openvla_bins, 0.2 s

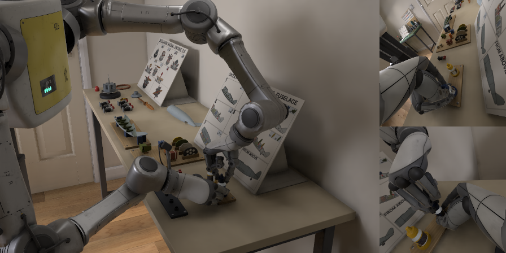R 87 178 1089, 59 22 78, 74 24 -63, 8, tips 16 33 134, 18 67 135, 7 48 68, -11 46 60. L 88 140 1080, 2 93 36, 84 18 -50, 4, tips 16 -35 134, 18 -63 135, 7 -48 68, -11 -47 60. Base. Camera 597, -2 -93 -37

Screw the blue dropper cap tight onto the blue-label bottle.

128 128 128 128 128 128 0 128 128 128 128 128 128 128 128 128 128 128 128 128 128 129 129 202 157 0 128 128 128 128 128 128 128 128 128 128 128 128 128 128 128
